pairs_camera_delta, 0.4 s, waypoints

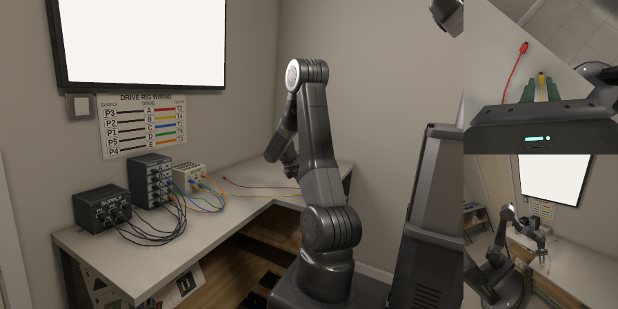R 318 145 1145, 48 83 30, 17 25 -96, 23. Base. Camera 459, 2 -97 -25

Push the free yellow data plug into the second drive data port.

position x=+5 y=+25 z=+7 rotation rx=-0.3 ry=+1.6 rz=+0.6 | base forward=+0 left=+0 turn_left=+0.0
